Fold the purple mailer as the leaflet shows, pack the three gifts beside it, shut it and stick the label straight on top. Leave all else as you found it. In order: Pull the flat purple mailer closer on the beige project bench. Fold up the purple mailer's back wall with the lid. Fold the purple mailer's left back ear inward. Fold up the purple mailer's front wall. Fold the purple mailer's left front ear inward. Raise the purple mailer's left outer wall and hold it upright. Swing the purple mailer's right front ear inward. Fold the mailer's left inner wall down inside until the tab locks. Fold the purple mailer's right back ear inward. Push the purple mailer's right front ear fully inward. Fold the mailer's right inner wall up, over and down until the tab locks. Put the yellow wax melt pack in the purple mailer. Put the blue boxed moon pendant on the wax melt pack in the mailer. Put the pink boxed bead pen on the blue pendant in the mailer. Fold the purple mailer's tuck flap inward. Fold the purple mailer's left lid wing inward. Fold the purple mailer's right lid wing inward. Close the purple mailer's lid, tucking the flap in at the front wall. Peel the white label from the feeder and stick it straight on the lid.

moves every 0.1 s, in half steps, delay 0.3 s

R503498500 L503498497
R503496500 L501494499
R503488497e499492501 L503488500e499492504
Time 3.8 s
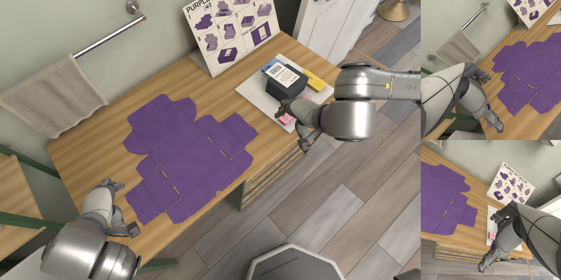C563 R539656331500600500464500593104t509490633i525612635m507613635r489613631e630627325 L422653280500600500536500407104t509510633i525388635m507387635r489387631e406654188

R503478497e499482501 L503478500e499482504
R503468497e499470501 L503468497e500470503
R503460500e500464500 L503458497e500462503
R503450500e499458499 L504450498e499458507
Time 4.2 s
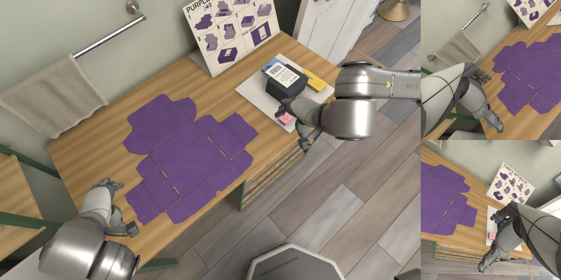C563 R539653331500600500464500593104t509490633i525612635m507613635r489613631e630625325 L422650280500600500536500407104t509510633i525388635m507387635r489387631e406652188

R504448498e497458500 L504448498e499458510
R503450497e499456501 L501448499e499456507
R501452499e499456501 L501450499e499454504
R503454500e499458501 L504452498e500456503
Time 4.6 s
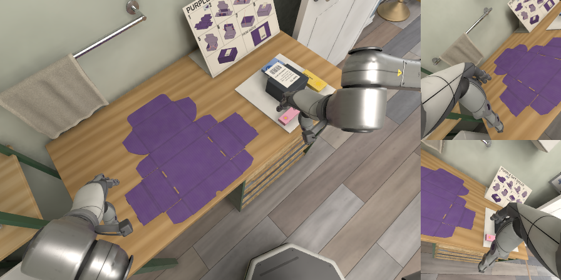C563 R539644331500600500464500593104t509490633i525612635m507613635r489613631e630617325 L422641280500600500536500407104t509510633i525388635m507387635r489387631e406643189

R504454498e500458500 L504454498e499458504
R504458498e500460500 L504456498e499460504
R501460499e499462501 L501458499e500462503
R501460499e499464501 L501460499e500462503
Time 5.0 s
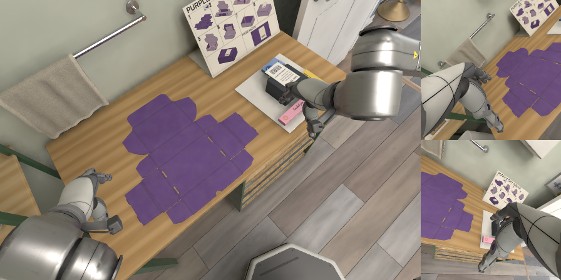C563 R539634331500600500464500593104t509490633i525612635m507613635r489613631e630607325 L422631280500600500536500407104t509510633i525388635m507387635r489387631e406633189

R503460500e499464501 L501460499e499464504
R504456498e499462501 L504456498e500462506
R504456498e499460501 L504456498e499460504
R503456497e499458501 L504454498e499458504
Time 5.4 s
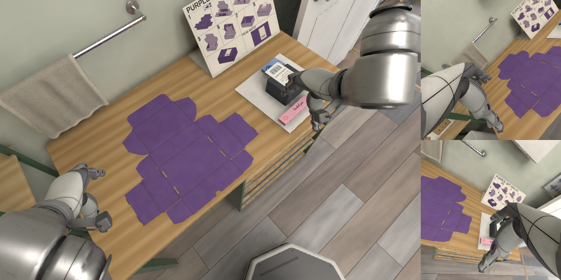C563 R539626331500600500464500593104t509490633i525612635m507613635r489613631e630599325 L422623280500600500536500407104t509510633i525388635m507387635r489387631e407625189

R503454497e499456501 L503454497e499458504
R501450499e499454501 L503450497e499454504
R503450500e500454500 L503450497e499454504
R504454498e500458500 L503452500e500456506
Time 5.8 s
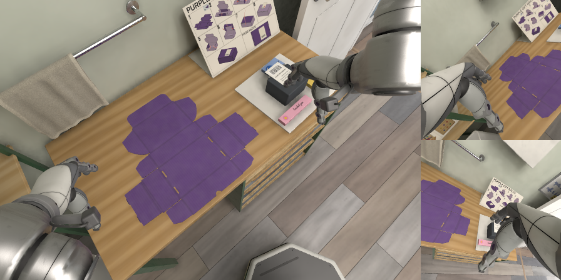C563 R539617331500600500464500593104t509490633i525612635m507613635r489613631e630590325 L422614280500600500536500407104t509510633i525388635m507387635r489387631e406616189

R504458498e499464501 L503458500e500462506
R504460498e499464501 L504458498e499462504
R503460500e499462501 L503458497e499462504
R503456497e499460501 L503456497e499460504
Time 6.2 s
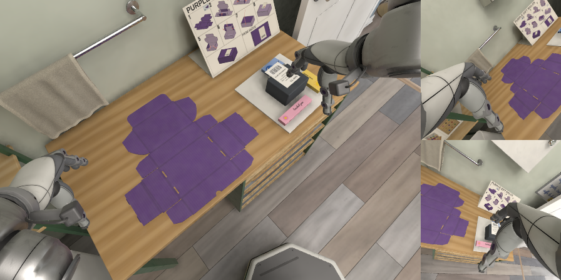C563 R539608331500600500464500593104t509490633i525612635m507613635r489613631e630581325 L422605280500600500536500407104t509510633i525388635m507387635r489387631e407607189

R503458497e499460501 L504458498e500460503
R504466498e500464503 L504464498e499464501
R503478500e500476503 L503476497e499476501
R503488500 Le500488503
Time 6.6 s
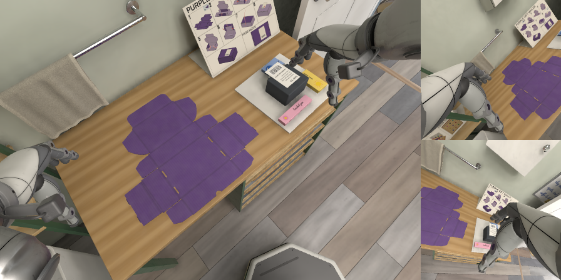C563 R539599331500600500464500593104t509490633i525612635m507613635r489613631e630572325 L422596280500600500536500407104t509510633i525388635m507387635r489387631e407598189

L503496500
hold
hold
hold
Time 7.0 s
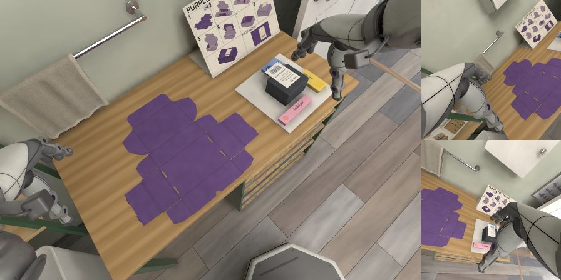C563 R539597331500600500464500593104t509490633i525612635m507613635r489613631e630568325 L422594280500600500536500407104t509510633i525388635m507387635r489387631e406595188

B500499502
B500496513
B500491530
B500486548
B501482559
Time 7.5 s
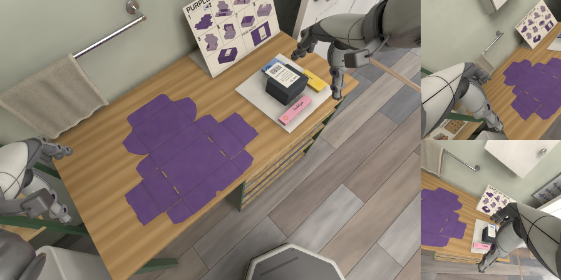C563 R537596331500600500463500593104t509490633i525612635m507613635r489613631e629568326 L422594278500600500537500407104t509510633i525388635m507387635r489387631e407595186

B501480564
B501480562
B500483554
B500488539
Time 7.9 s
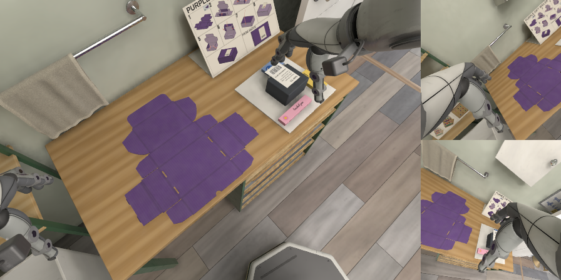C563 R525596328500600500451500587104t509490633i525612635m507613635r489613631e614568337 L417594261500600500549500413104t509510633i525388635m507387635r489387631e416594165

B500495519
hold
hold
hold
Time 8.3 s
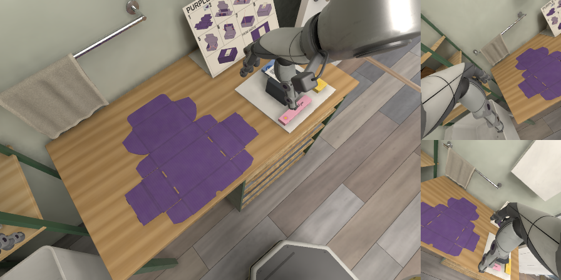C563 R513596324500600500440500580104t509490633i525612635m507613635r489613631e601568344 L415593243500600500560500420104t509510633i525388635m507387635r489387631e426595149

hold
hold
Lt500499500i500499499
Lt502485504i501493497m500493499r500498500
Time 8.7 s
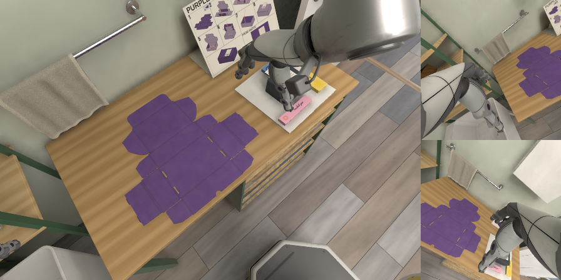C563 R512596324500600500439500580104t509490633i525612635m507613635r489613631e601568344 L414594242500600500561500420104t509510633i525388635m507387635r489387631e425595149

Lt509446503i502476488m499478496r498488496
Lt515412487i503463476m499459485r496472487
Lt518409469i503467474m498463482r494468482
Lt514435464i502480481m499472481r494472480
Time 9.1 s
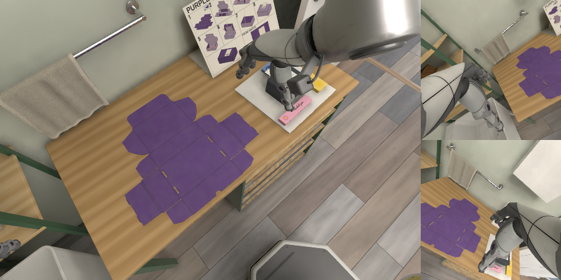C563 R512596324500600500440500580104t509490633i525612635m507613635r489613631e601568344 L415593242500600500561500420102t510502635i525383633m507383635r489385631e425595150

Li501493492
Lm500493493r498492492
Li500500499
hold
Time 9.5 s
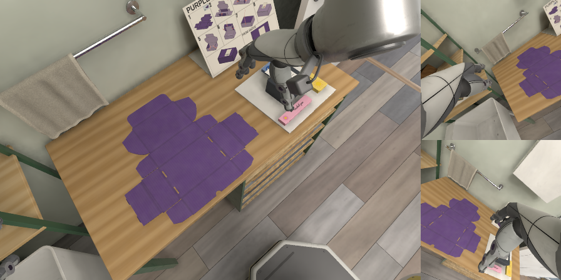C563 R512596324500600500440500580104t509490633i525612635m507613635r489613631e601568344 L415594242500600500561500420044t529402608i529346607m505338614r482348610e425594150

R501502496496500502500
R496508486487502505500
R493514475478502510500e502516504
R488518462467504513500e506518505
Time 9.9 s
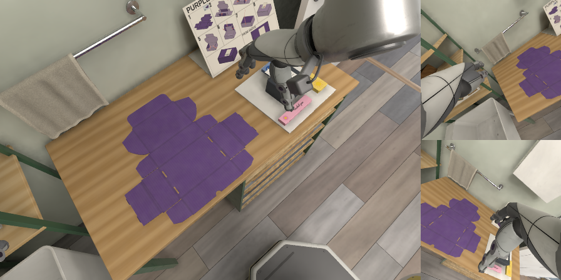C563 R512596324500600500440500580104t509490633i525612635m507613635r489613631e601569344 L415594242500600500561500420039t530395601i529346605m505334610r481344605e425595150

R485520451454508515500e506528508
R482518440443512518500e505538510
R478510432430516520500e509546511
R475498426417522520500e512548511
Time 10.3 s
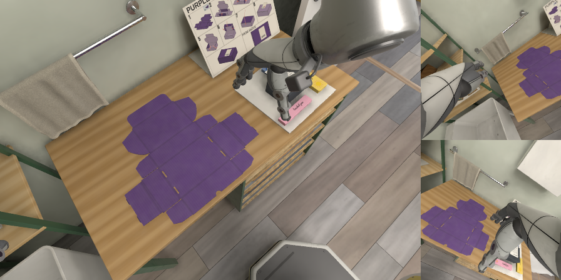C563 R509600317493598482441511580104t509490633i525612635m507613635r489613631e602572345 L415594242500600500561500420039t530395601i529345605m505334610r481344605e425594150

R474482428403530517500e515556511
R473464435390538514500e517564510
R469444453377546507500e519570509
R466424480364552501500e523574507
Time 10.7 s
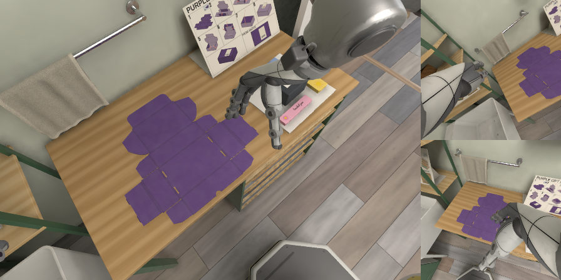C563 R503600301476575438448544573104t509490633i525612635m507613635r489613631e604581347 L415593242500600500561500420039t530395601i529345605m505334610r481344605e425595150

R462412512354556494500e524578506
R461408534348556486500e523572502
R464416540349550482500e511564499
R469426531355542479500e504556498
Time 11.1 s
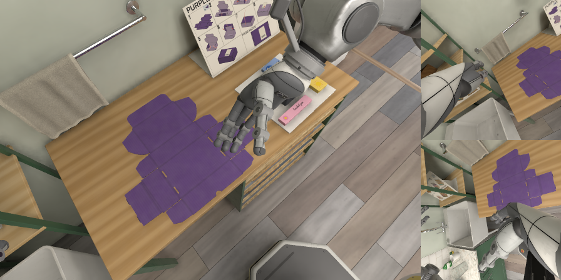C563 R494585292447504416464589527104t509490633i525612635m507613635r489613631e609594349 L415593242500600500561500420039t530395601i529345605m505334610r481344605e425594149

R474442520360532476500e494546497
R479462514363524470500
R481486515361520466500
R485512519361520463500
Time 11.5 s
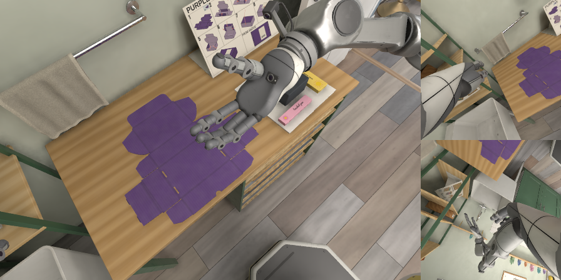C563 R485566302421448469471577443104t509490633i525612635m507613635r489613631e610604348 L415594242500600500561500420039t530395601i529345605m505334610r481344605e425594149

R488540522362520458500
R492564517365518456500e487532496
R499586510368520455500e486532495
R507602504373526455500e486530495
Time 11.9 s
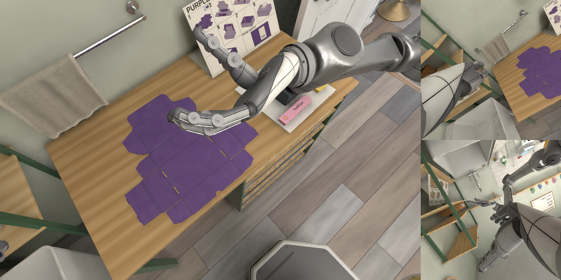C563 R480566308409470528470503405104t509490633i525612635m507613635r489613631e608609348 L415594242500600500561500420039t530395601i529345605m505334610r481344605e425594149

R514612502382532455500e486530495
R517614520395540456500e484532494
R513612560413550459500e485538492
R509608609432560459500e481546488
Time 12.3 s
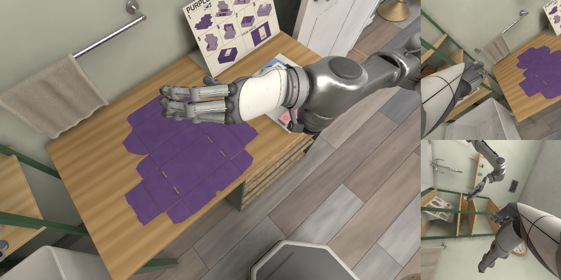C563 R480587311416534542447439441104t509490633i525612635m507613635r489613631e606615347 L415593242500600500561500420039t530395601i529345605m505334610r481344605e425594150

R513610647445566456500e477558484
R525612657455564451500e468562479
R541616642459556450500e472562477
R555616612458546451500e478556477
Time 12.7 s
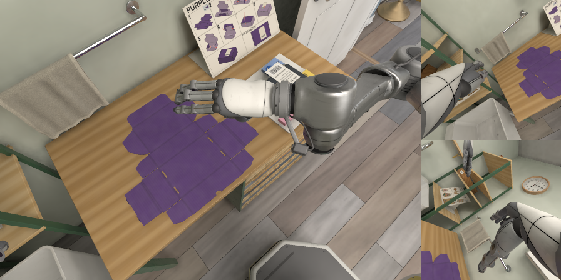C563 R483612326446577533419442505104t509490633i525612635m507613635r489613631e602625345 L415593242500600500561500420039t530395601i529345605m505334610r481344605e425594150

R562610581460536455500e480550477
R563598552463526458500e482544478
R557584533466520463500e482538481
R549568520470514470500e485530484
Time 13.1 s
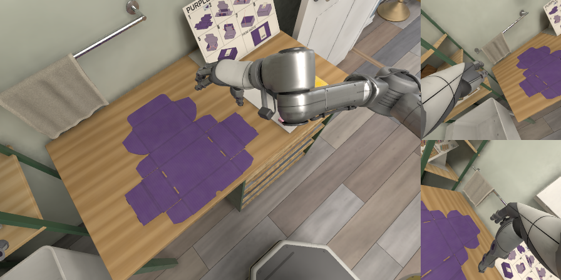C563 R493637353487598517415480549104t509490633i525612635m506613635r489613631e598637340 L414594242500600500561500420039t530395601i529345605m505334610r481344605e425594149

R540552509478510477500e488524486
R530534503484506485500e492514490
R518518501491502492500e494508495
R510504501
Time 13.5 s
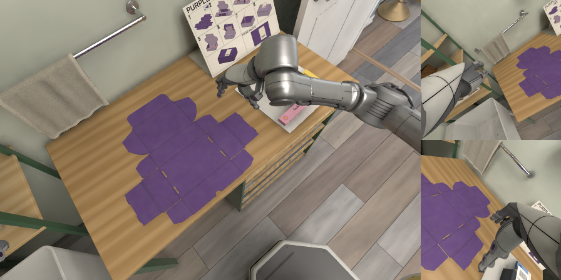C563 R504654358511599493421513560104t509490633i525612635m506613635r489613631e596643337 L415594242500600500561500420039t530395601i529345605m505334610r481344605e425594149

R504500498499500499500
R503498500
hold
hold
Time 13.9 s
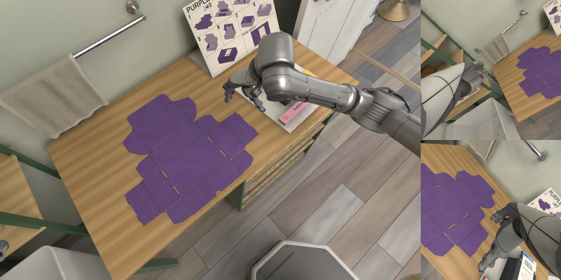C563 R508657358516598487423520560104t509490633i525612635m506613635r489613631e596645336 L415593242500600500561500420039t530395601i529345605m505334610r481344605e425594149

hold
R504498498
hold
R504498498
hold
